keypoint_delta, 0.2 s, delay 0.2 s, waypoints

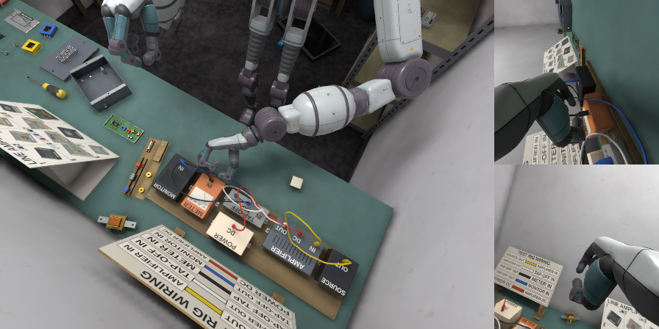R -211 416 362, 4 73 -68, -36 -63 -69, 5, tips 24 40 133, 26 77 135, 9 54 93. L -95 759 223, -34 47 -81, 93 5 -36, 16, tips 24 -32 134, 25 -84 135, 8 -55 95. Base. Camera 1650, 2 94 33, 100 -3 0

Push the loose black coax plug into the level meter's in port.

R501500500500504503497498497t500499500i500501500m500500499 L525457551505498497496497499t500500499i500500501m500500498 B500500500
